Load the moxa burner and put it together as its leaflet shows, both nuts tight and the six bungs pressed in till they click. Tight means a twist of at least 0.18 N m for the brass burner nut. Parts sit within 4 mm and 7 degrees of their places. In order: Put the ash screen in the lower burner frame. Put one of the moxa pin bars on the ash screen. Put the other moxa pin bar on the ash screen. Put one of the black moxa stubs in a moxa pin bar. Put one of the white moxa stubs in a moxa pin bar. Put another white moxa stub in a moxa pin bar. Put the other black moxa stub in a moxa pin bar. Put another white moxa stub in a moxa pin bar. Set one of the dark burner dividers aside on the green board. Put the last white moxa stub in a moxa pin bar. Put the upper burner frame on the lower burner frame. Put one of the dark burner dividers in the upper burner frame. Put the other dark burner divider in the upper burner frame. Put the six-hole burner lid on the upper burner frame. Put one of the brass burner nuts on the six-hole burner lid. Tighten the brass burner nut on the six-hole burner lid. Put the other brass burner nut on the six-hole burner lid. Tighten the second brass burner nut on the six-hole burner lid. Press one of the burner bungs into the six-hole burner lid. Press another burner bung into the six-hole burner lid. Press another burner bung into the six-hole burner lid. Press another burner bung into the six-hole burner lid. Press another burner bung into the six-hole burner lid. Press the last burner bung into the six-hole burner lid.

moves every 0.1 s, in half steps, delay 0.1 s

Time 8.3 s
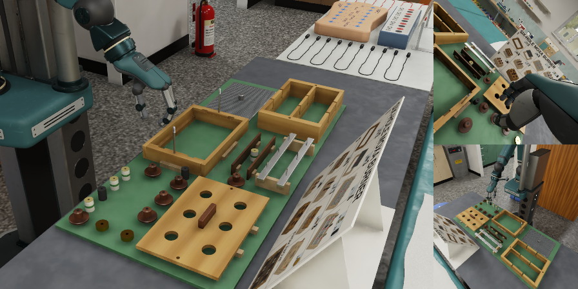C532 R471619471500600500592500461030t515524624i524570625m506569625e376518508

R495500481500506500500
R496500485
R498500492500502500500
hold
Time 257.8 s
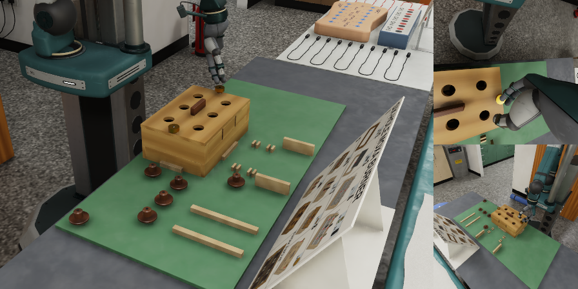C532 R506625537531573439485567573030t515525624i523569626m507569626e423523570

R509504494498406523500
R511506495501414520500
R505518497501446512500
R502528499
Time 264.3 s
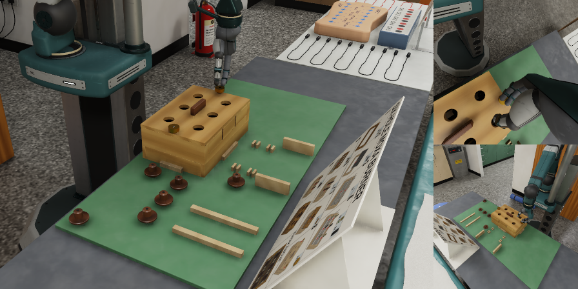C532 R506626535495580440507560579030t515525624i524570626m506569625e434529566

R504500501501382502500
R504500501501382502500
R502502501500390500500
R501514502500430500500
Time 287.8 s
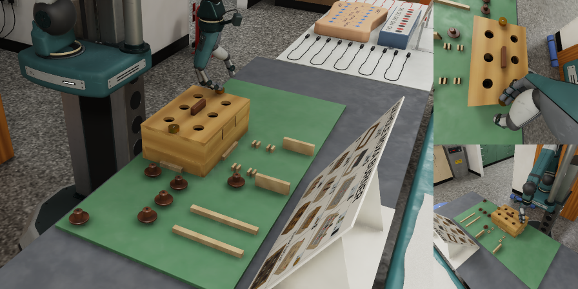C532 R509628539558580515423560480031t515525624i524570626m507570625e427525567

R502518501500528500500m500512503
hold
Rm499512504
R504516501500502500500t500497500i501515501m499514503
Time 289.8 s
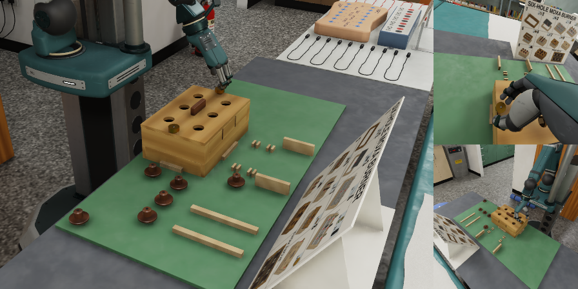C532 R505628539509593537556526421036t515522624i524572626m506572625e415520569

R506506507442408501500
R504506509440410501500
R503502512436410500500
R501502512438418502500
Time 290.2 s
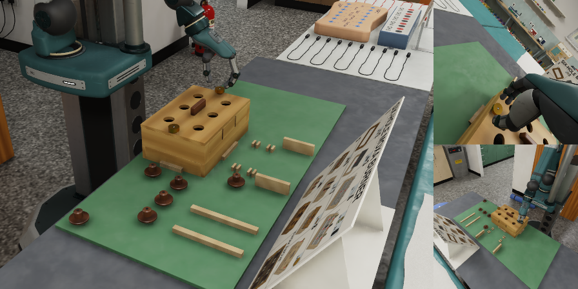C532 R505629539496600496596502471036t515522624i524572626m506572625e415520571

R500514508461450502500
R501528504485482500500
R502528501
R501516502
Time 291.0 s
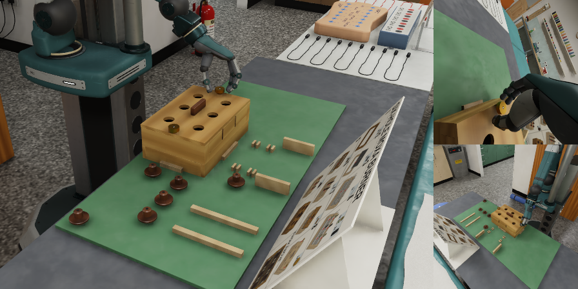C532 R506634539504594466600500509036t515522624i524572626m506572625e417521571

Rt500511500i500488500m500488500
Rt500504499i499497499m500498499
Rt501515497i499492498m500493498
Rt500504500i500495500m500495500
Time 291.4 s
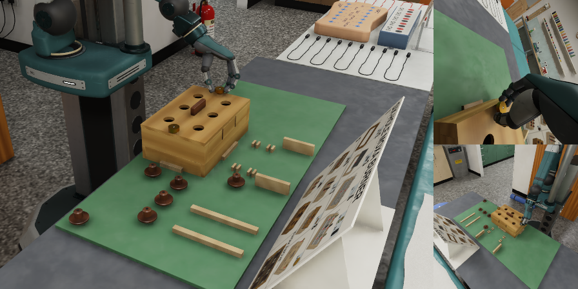C532 R506634539503594466600500509023t515528624i524566625m506566625e417521571

Rt500496501i500497501m500497501
Rt500502499i499500500m500501500
Rt502517494i498495497m500496497
Rt503528489i498488495m499489494
R500500500506506500500t503528488i498486495m499487494
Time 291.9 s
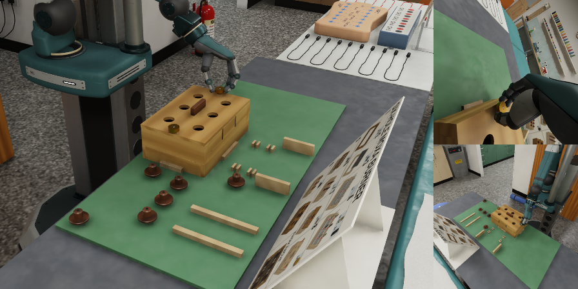C532 R506634539503594466600500509020t515530623i523565625m506565625e417521571

R502498499515518500500t504528489i498485495m499486494
R503496497521526501500i498485495
R503496495523530500500m500487495
R501498496520528499500t506529488
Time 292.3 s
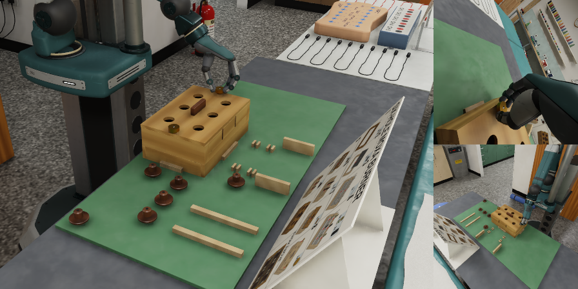C532 R506635539500597475600500498017t513531623i523563624m506563624e418521570

R501498496516522498500
R499498496514518496500
R499498496512518497500
R499498496512518497500t509529488
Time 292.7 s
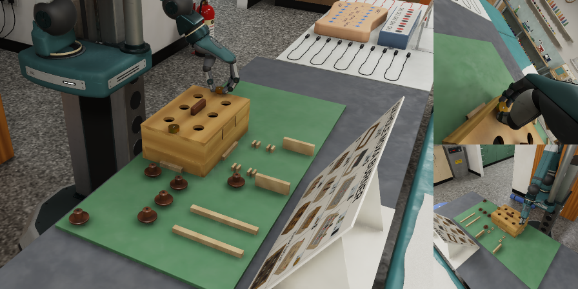C532 R506634539498599487598500481016t512532623i523563624m506563624e418521570

R499498498512516497500
R499498498512516497500
R499498496512518497500
R499498496512518497500
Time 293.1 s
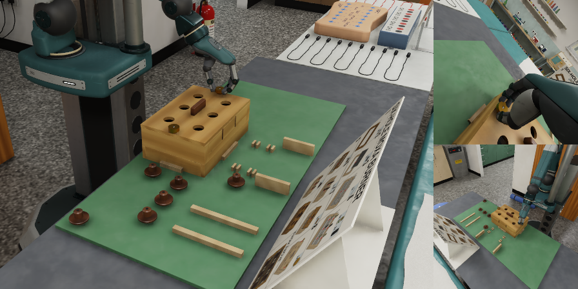C532 R506634539499600496595500469016t512532623i523563624m506563624e418521569

R499498498511518495500
R499500498511516495500t510529488
R499500498511516495500
R497500497513520493500
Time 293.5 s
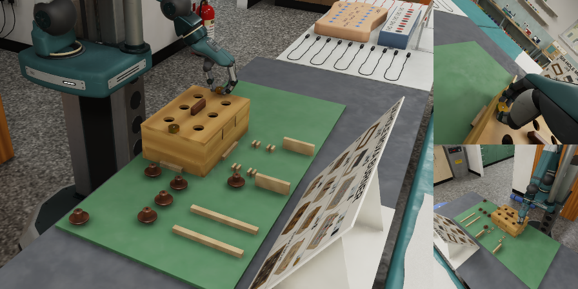C532 R506634539502600504590500457016t512532623i523563624m506563624e418521569

R497500497516528490500
R497500497520530489500
R497500497519532487500t511529487
R497500497519530485500
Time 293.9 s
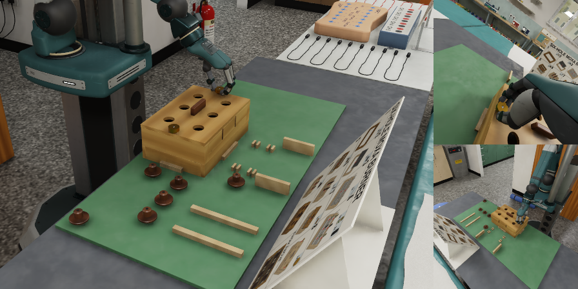C532 R505634539510598514581500442016t512532623i524563625m506563624e417521569

R495500497516528483500
R498500499513522486500
hold
R499500498
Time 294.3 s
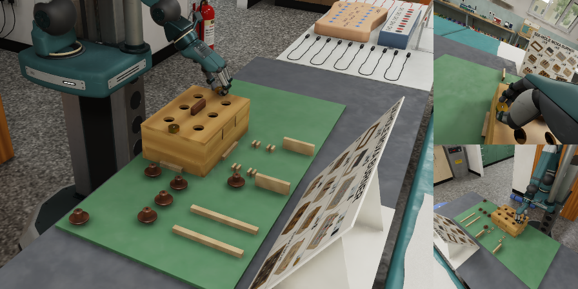C532 R505634539525594522568499427017t512532623i524563625m506564624e416520569

Rt512529487
hold
Rt507515496i499493498m499493498
R500500500502502499500t498500500i499500500m500499500
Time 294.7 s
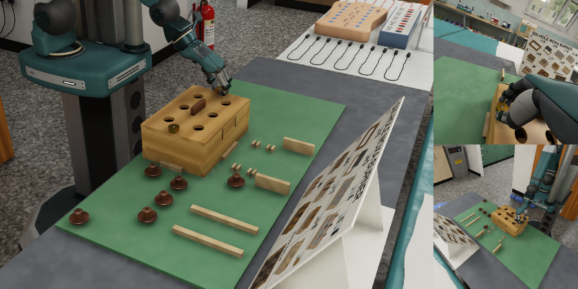C532 R505634539525594523568499426016t518532623i524563625m506564624e416520569

Rt493497500i500503500m500502500
R498502499t494496499i500505500m501504500
Rt497493499i500507500m500507500
Rt500493500i500507500m500508501
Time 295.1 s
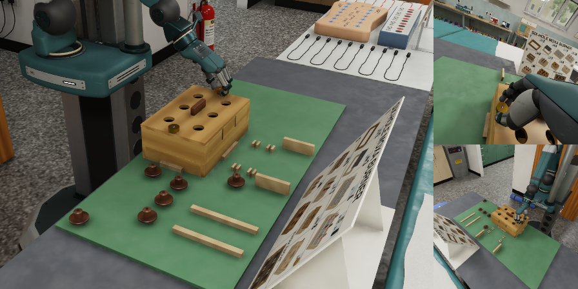C532 R505634538526594523567500426023t513528623i524567625m506566624e416520569

Rt502495501i500503501m500508502
Rt502498501m500507502
R503500503488482509500m500506502
R507500504470452527500m500506502
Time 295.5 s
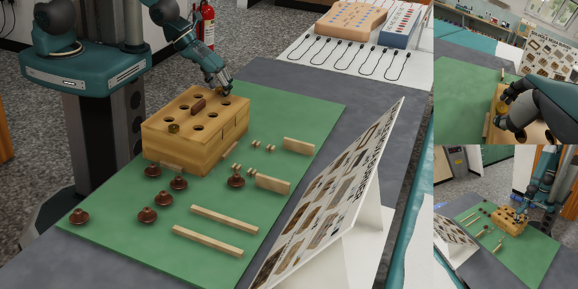C532 R505634538525594522568500427035t514522624i524571626m506572624e416520569

R510500508455428533500
R507500511446416529500
R503500512441414520500m500501500
R501500512439416510500m500495499
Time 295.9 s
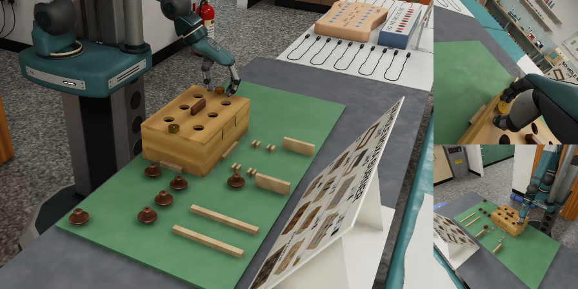C532 R505634538499600493596499473037t514522624i524571626m506577626e418521569

R499502511452438505500m500494499
R498500507478470502500
hold
R501500502500500500500
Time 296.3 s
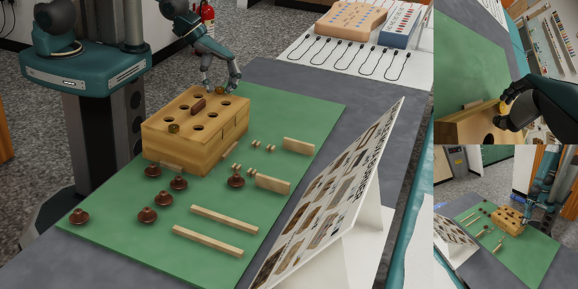C532 R505634539503594466600500510034t514522624i524571626m506572625e417521571

hold
Rt501511500i500494500m500489500
hold
Ri500494500m500495500
Rt500498500i500494499
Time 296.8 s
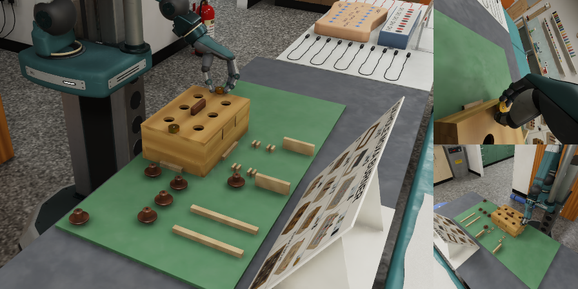C532 R506634539503594466600500510021t515529625i524566626m506564626e417521571

Rt501510497i499494498m500493497
Rt502522492i499489496m499487494
Rt502523492m499487495
Rt502523492i499490497
R500498500506506500500i498490497
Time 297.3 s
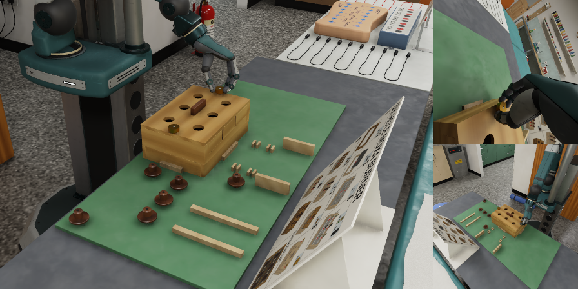C532 R506634539503594466600500509017t516531624i524563625m506563625e417521571

R501498498515518500500t501522492
R501498496521526501500m500487495
R501498496522530498500
R500498494520528499500t502524491i498490497m500486494
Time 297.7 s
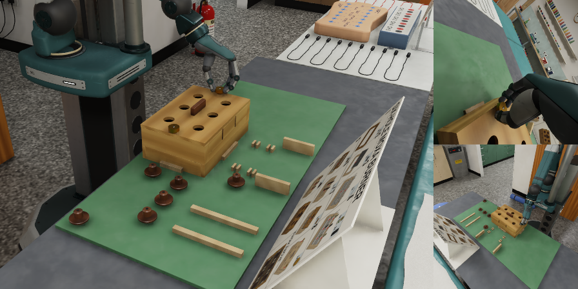C532 R506634539499597477600500495016t515531624i524562625m506563626e418521570

R498498494516522498500t503526489i498489496m499484493
R499500496512518499500t504528488i498489496m499483492
R498500494512516497500t504527489m499484493
R498500494512516497500t504526490i498491497
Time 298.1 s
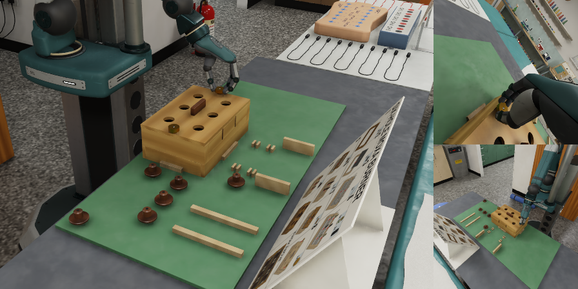C532 R506634539498599489598500480016t514532624i524561625m507564626e418521570

R498500494512518497500t504525490m498484493
R498500494512518497500t505524491i499492497
R497500495512518497500t506523492i499493498m498485494
R497500495512516497500t507522492i499494498
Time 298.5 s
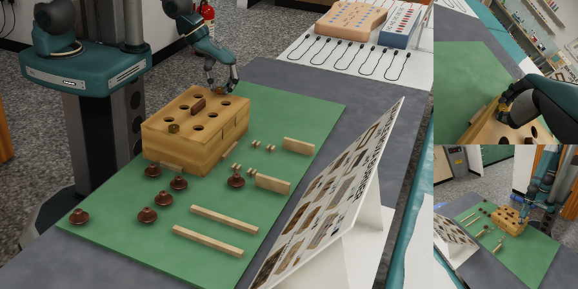C532 R506634539499600497595500467016t512531624i524560624m507564626e418521569

R497500495509516496500t507521492m499486494
R497500495511518495500t506520493
R498500494511518495500t507519493
R498500494513520494500t507520493i498492497
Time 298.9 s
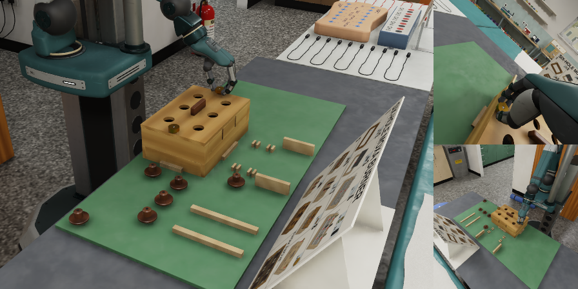C532 R506634539503600505590500456016t513532623i525562625m506564625e418521569

R497500495516526492500t508521492
R496500493517530487500
R494500493519532487500t508523492i497491497m500486494
R495502495519532485500t509523491
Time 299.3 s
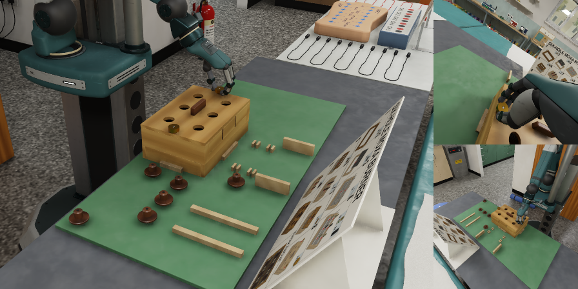C532 R506634539512598515580499440016t512532623i525562625m506563625e417521569

R495502495519530485500t510524491i497489496m500485494
R495502497513522488500m499486494
Ri498488496
hold
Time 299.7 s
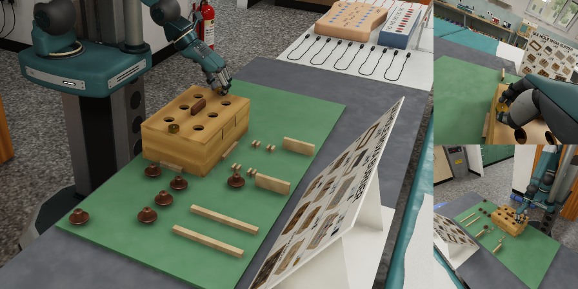C532 R505634538525594523567500426016t511532623i524563625m506563625e416520569

hold
Rt506513496i499494498m500493497
Rt499500500i499500500m501500500
Rt500498500i500502500m500502500
Rt501496500i500504500m500504500
Rt502492500i500507500m500507500
Rt504492501i500507500m500508501
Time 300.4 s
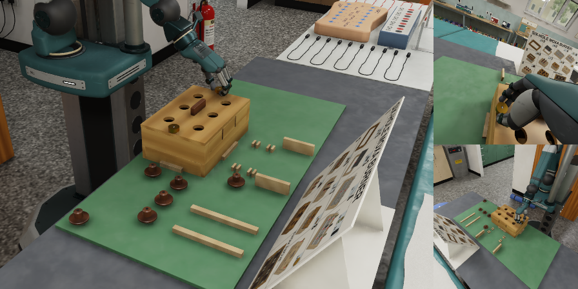C532 R505634538525594523567500426022t511528623i524566625m506565624e416520569

Rt503495501i500504500m500509501
Rt503499501
R502502501490484509500m500506501
R507500504469452525500m501505502
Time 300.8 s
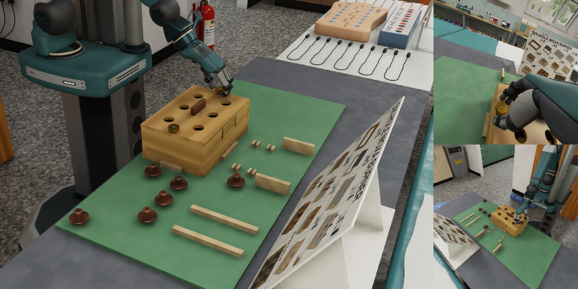C532 R505634538524594522568500427034t514522625i524571625m506572624e416520569

R510500508455428533500
R507500511446416529500m501502502
R504500514441414520500
R499500513439418510500m500497500
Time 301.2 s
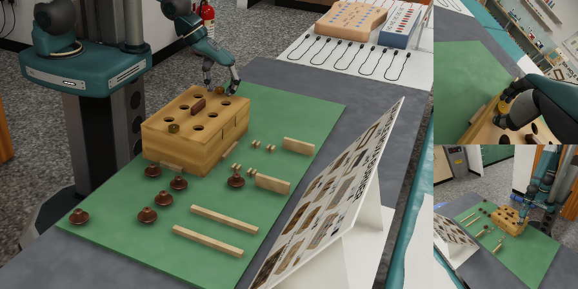C532 R505634538499600493596499473036t515523625i524571625m507576626e418521569

R499500511452438505500m499495499
R500500506476470502500
hold
hold
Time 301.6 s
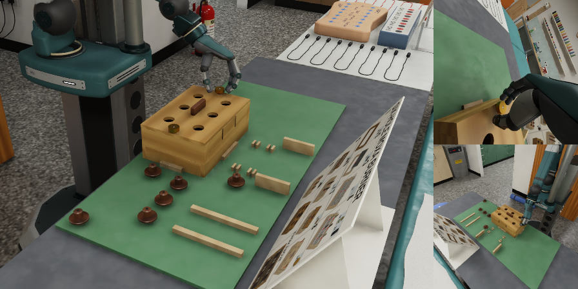C532 R505634539503594466600500510033t515523625i524571625m506571626e417521571

hold
hold
hold
R501500502500500500500
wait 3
Rt500506500i500489500m500489500
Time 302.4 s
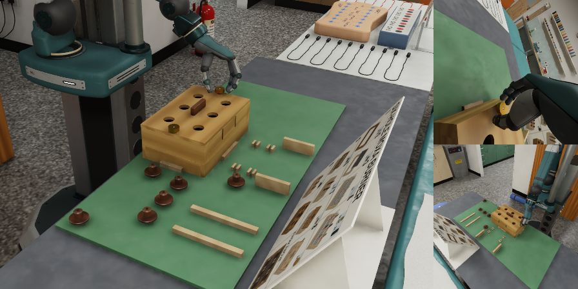C532 R506634539503594466600500510033t515523625i524571625m506571626e417521571

hold
Rt500506500i500495500m500494500
Rt500505500i499500500m500499499
Rt501507498i499496499m500495498
Rt502518494i498489497m500488495
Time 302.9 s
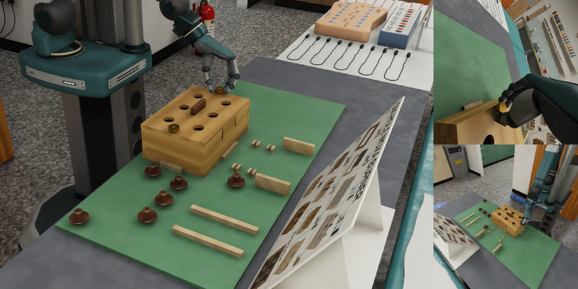C532 R506634539503594466600500510020t515529625i524564626m506564626e417521571

Rt503528488i498483494m499483492
Rt503528489
R500498500506506500500m499484493
R499498498515518500500i497485495
R501498496521526501500t502526490i497486495m500485493
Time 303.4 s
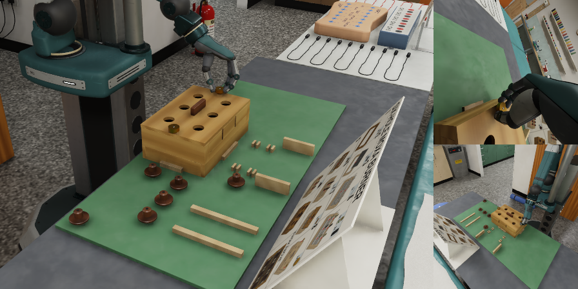C532 R506634539502595469600500506016t516531624i525561625m506562625e417521571

R501498496523530500500t500523492i497487496m499486494
R499498496520528499500t500521492i497489496
R499498496516522498500t500520493i498491497m499487495
R497498495512518497500t501518494i498492497m500489496
